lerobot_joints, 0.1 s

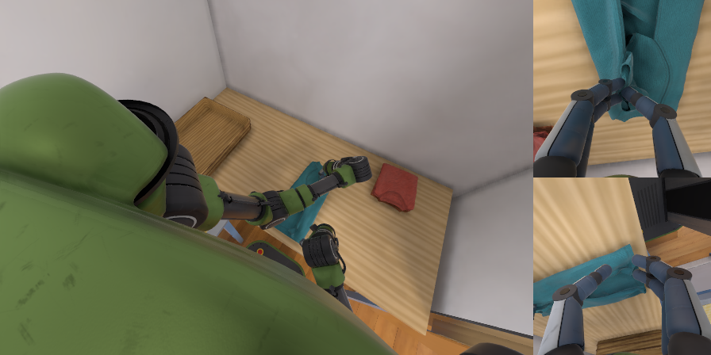R joints -54 -27 136 -33 -88 -112, 268 -50 102, 0 14 -99, -96 28 3, 28, tips 0 -23 145, 12 22 147, -12 22 146. L joints -33 23 77 -41 -107 -85, 546 4 70, 0 0 -100, 30 95 0, 0, tips 0 7 146, 12 -5 147, -12 -5 147. Torso joints 658. Base. Camera 86 33 843, 38 25 -89, 55 -84 0
{"right_j1.pos": -53.8, "right_j2.pos": -27.0, "right_j3.pos": 136.2, "right_j4.pos": -33.1, "right_j5.pos": -88.1, "right_j6.pos": -112.3, "right_grip.pos": 22, "right_thumb_x.pos": 0.0, "right_thumb_y.pos": -23.1, "right_thumb_z.pos": 145.4, "right_index_x.pos": 11.5, "right_index_y.pos": 21.7, "right_index_z.pos": 146.9, "right_middle_x.pos": -11.5, "right_middle_y.pos": 22.2, "right_middle_z.pos": 146.4, "left_j1.pos": -32.8, "left_j2.pos": 23.1, "left_j3.pos": 77.2, "left_j4.pos": -40.9, "left_j5.pos": -107.4, "left_j6.pos": -84.9, "left_grip.pos": 0, "left_thumb_x.pos": 0.0, "left_thumb_y.pos": 7.2, "left_thumb_z.pos": 145.9, "left_index_x.pos": 11.5, "left_index_y.pos": -4.6, "left_index_z.pos": 147.4, "left_middle_x.pos": -11.5, "left_middle_y.pos": -5.2, "left_middle_z.pos": 146.7, "t1.pos": 657.7, "forward.pos": 0.0, "left.pos": 0.0, "turn_left.pos": 0.0}

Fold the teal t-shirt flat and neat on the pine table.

{"right_j1.pos": -53.9, "right_j2.pos": -27.0, "right_j3.pos": 136.2, "right_j4.pos": -33.1, "right_j5.pos": -88.2, "right_j6.pos": -112.3, "right_grip.pos": 22, "right_thumb_x.pos": 0.0, "right_thumb_y.pos": -23.3, "right_thumb_z.pos": 145.4, "right_index_x.pos": 11.5, "right_index_y.pos": 21.9, "right_index_z.pos": 147.0, "right_middle_x.pos": -11.5, "right_middle_y.pos": 22.8, "right_middle_z.pos": 146.5, "left_j1.pos": -33.3, "left_j2.pos": 23.5, "left_j3.pos": 77.1, "left_j4.pos": -40.7, "left_j5.pos": -107.3, "left_j6.pos": -84.9, "left_grip.pos": 0, "left_thumb_x.pos": 0.0, "left_thumb_y.pos": -18.2, "left_thumb_z.pos": 130.8, "left_index_x.pos": 11.5, "left_index_y.pos": 16.1, "left_index_z.pos": 136.7, "left_middle_x.pos": -11.5, "left_middle_y.pos": 12.9, "left_middle_z.pos": 137.0, "t1.pos": 657.7, "forward.pos": 0.1, "left.pos": -0.1, "turn_left.pos": 0.0}
